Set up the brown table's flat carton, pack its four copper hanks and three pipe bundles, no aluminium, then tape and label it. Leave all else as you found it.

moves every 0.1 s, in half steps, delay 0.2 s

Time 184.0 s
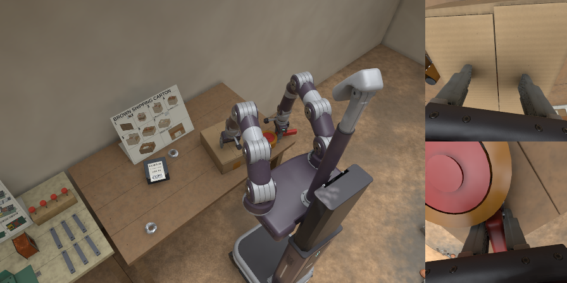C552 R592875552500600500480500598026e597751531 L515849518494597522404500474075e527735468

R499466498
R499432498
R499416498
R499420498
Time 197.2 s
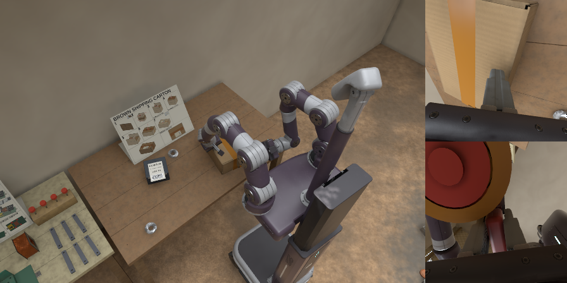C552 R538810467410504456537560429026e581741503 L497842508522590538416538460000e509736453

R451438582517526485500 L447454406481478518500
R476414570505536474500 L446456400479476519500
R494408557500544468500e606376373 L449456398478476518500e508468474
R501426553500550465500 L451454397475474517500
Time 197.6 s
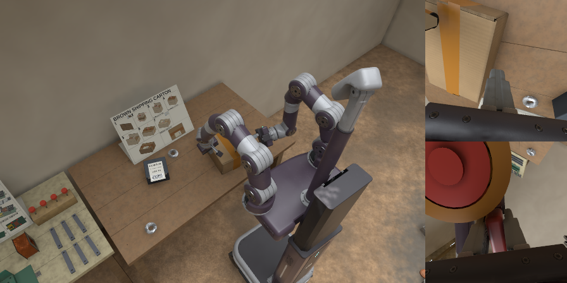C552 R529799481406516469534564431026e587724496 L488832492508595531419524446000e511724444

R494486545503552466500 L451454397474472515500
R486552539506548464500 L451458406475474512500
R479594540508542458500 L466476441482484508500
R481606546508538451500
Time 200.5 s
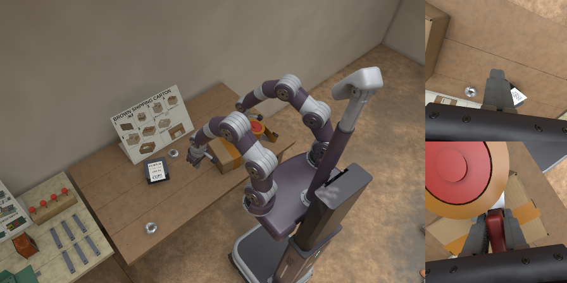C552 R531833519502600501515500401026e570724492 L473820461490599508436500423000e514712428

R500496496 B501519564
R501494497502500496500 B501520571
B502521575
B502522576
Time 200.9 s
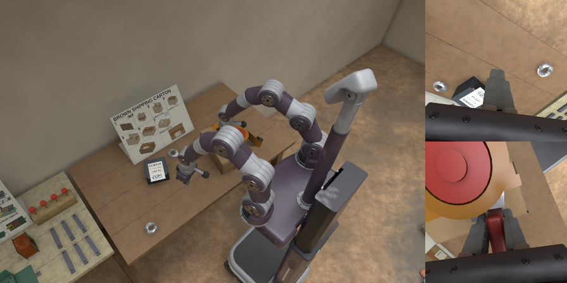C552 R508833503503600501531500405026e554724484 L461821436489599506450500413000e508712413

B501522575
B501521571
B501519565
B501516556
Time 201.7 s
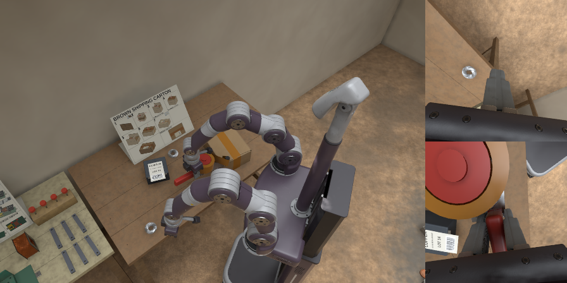C552 R472833459502600503563501423026e519724456 L453821379487599502485500401000e505711372

hold
hold
R503496501
hold
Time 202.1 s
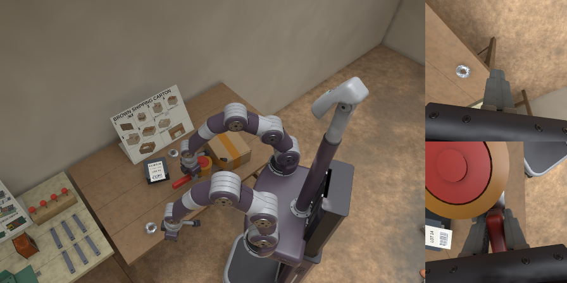C552 R470833455503600502566500425026e517724453 L453821375487599502488500401000e506712369

hold
hold
hold
R484532500
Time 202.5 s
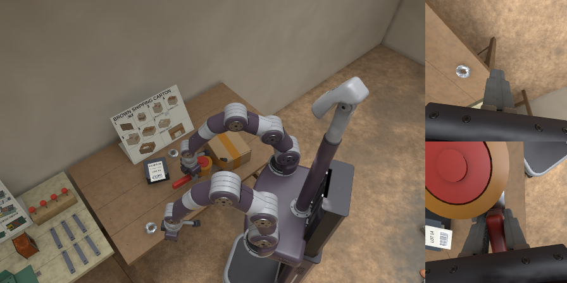C552 R470833455503600502566500425026e517724453 L453821375487599502488500401000e506712369

R464566498
R455584499
R453582500
R455582499
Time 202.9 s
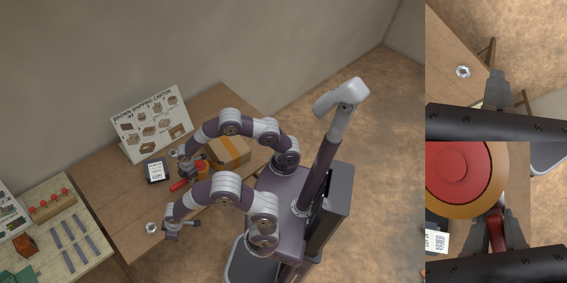C552 R465843455504600502566499425026e511731453 L453821375487599501488500401000e506712369

R461582497
R477580500501498502500
R493576500
R501564502503500501500
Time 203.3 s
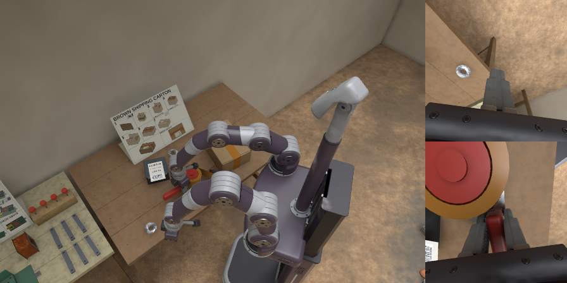C552 R455861454504600502566499425026e501749452 L453821375487599501488500401000e506711369

R503550501
R503530501
R503510501500500504500
hold
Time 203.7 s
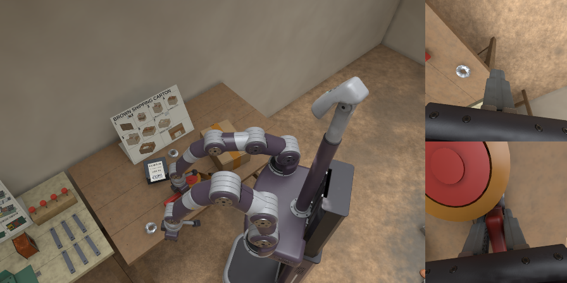C552 R455874454505600503567499425026e497762452 L453821375487599502488500401000e506711369

hold
R501498502498500504500
hold
R503498501498500501529 L479508487498508508510
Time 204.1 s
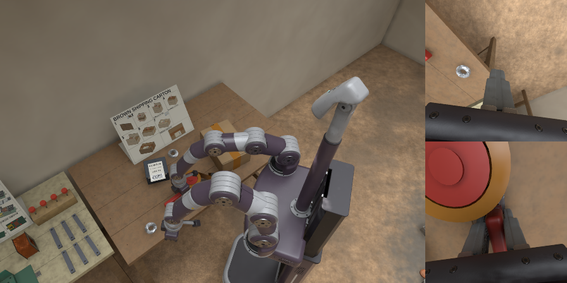C552 R455875454503600503567500426026e497763452 L453821375487599502488500401000e506712369

L437528463495524524507
L405540442490534534507
L395538427484536540500
R500486500 L405528426479532540504
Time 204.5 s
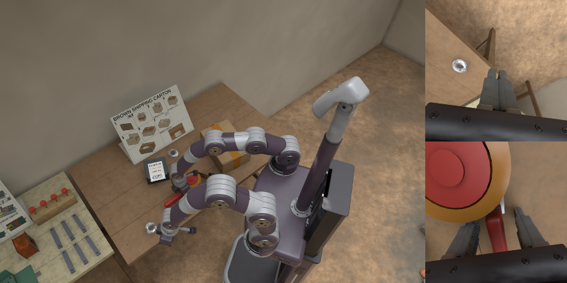C552 R455875455503600502567500425055e497762452 L444825369477597501477496403005e502714368

R503460501 L420518427477526537500
R504442500 L431510429475524533504
R504436500 L434502423473522532500
R503438501 L437498416468520533500
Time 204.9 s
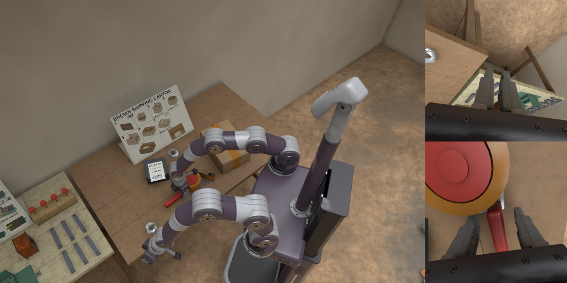C552 R455872454503600502567500425055e498759452 L426831356455589496461477411013e492723362

R500442516499500503489 L438498423468522533504
R488454558497500511500 L435496452475534536500
R479466598496500516482 L437492488483546538500
R476472616498498520500 L452492521490556534500
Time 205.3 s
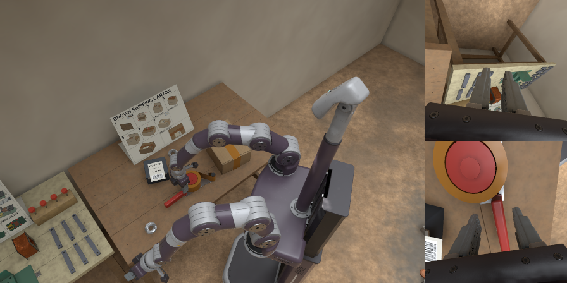C552 R454857457500600502567501426044e501749453 L410832338433573488455447428021e489733355

R477472618501498521489 L473496541494562529505
R477470618503498521500 L494500550494566525500
R475468615504496523489 L513506553493566520500
R476468616506494522500 L527508554492566518500
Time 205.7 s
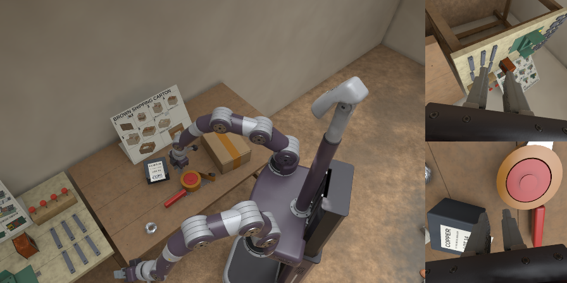C552 R450852478488599500567508426022e505744467 L401831341419558510445432451026e485740347

R477470618509494520489 L540510553491566519504
R475470619512494521500 L551512547489566520500
R478472604511494519500 L559514542488566519500
R489484560507496512500 L565516536488566519500
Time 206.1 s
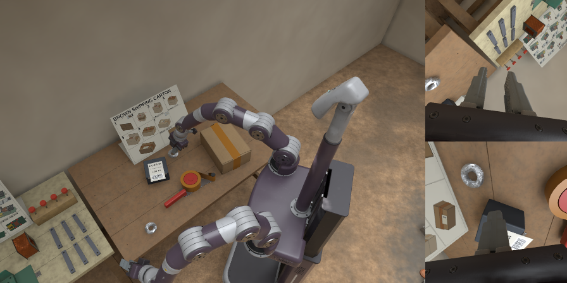C552 R444846503473596503567521429000e508744480 L405833352425549544440422485030e482747340

R498494520 L573516529488566523504
L579516523489566525500
L583516519490566527500
L585516510491564528500
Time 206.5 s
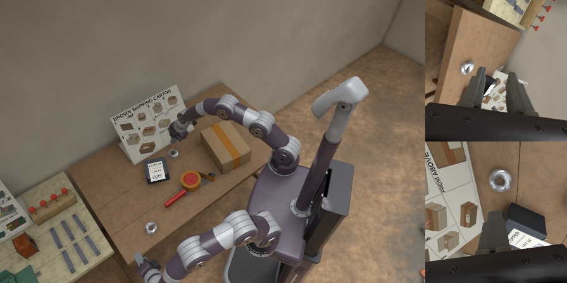C552 R441843517464593506567531433000e510745486 L420838360448545573456413523034e482752335

L577514505494556525500
L546506503496532514500
L517500502
Le528528516
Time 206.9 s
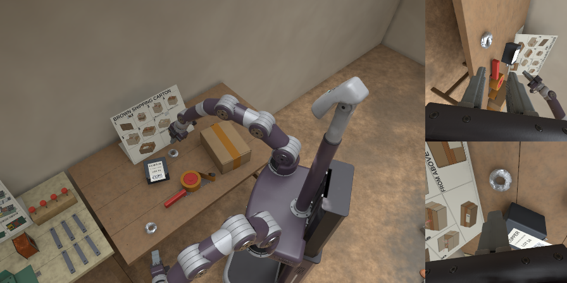C552 R441843517464593507567531433000e510745486 L435841362473544586486410542034e482758331

L503498501500502500500
hold
hold
hold
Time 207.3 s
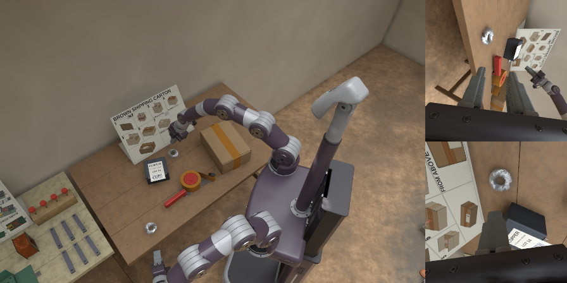C552 R441843517464593507567531433000e510745486 L436841362475544586488410542034e482758330

hold
hold
hold
R505498501 L503496501
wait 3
L503498501 B500500498
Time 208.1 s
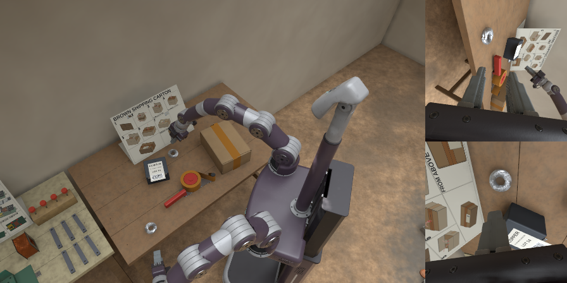C552 R441842517464593507567531433000e511745486 L436841362475544586488410542034e482758330

B503498490
B506496477
B510493463
B513490450
B516488439
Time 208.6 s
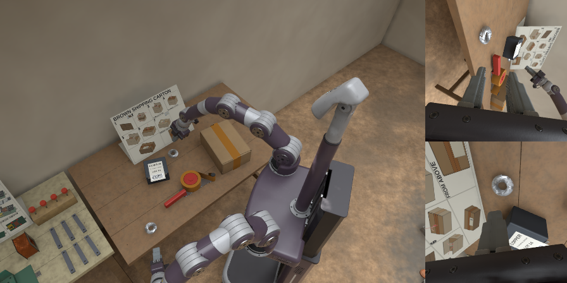C552 R444842522464593508565531431000e512745489 L434841367478544587489410542034e479758334

B517487432
B519485427
B519485426
B518486428
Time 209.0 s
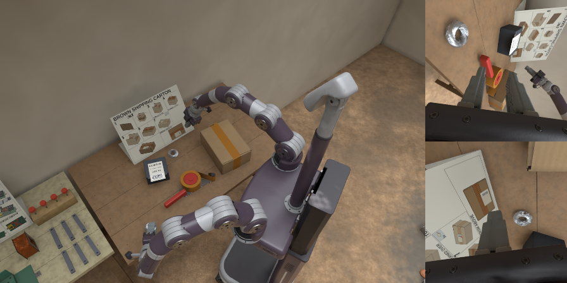C552 R462843549466593514552531420000e524745505 L425841399494544590496410544034e464758358

B517487434
B515488442
B512491453
B509494466
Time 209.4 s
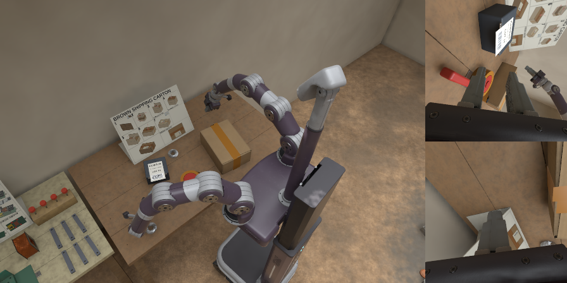C552 R490843578470593521534531411000e541745521 L423841438513544589506410544034e452758390

B505496480
hold
hold
hold
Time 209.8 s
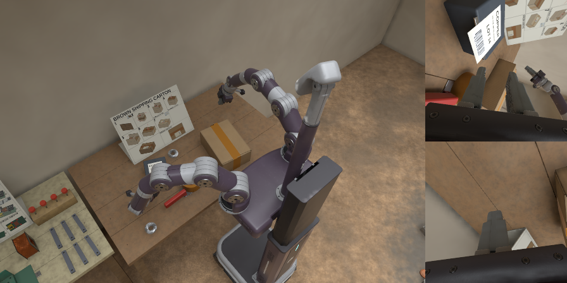C552 R507843590472593524524531408000e551745528 L425841459522544587511410543034e449758407

hold
hold
hold
hold
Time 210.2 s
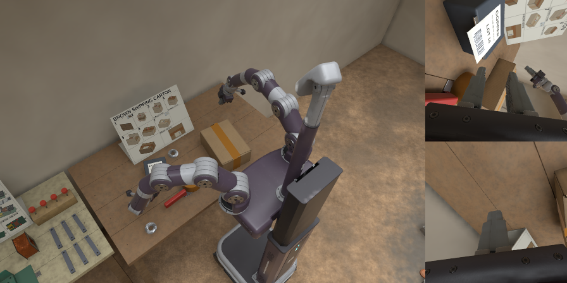C552 R507842589472593524524531408000e552745528 L425841458522544587510410543034e449758408

hold
L499518498514500496500
L495540499530500492500
L491550496536500490500
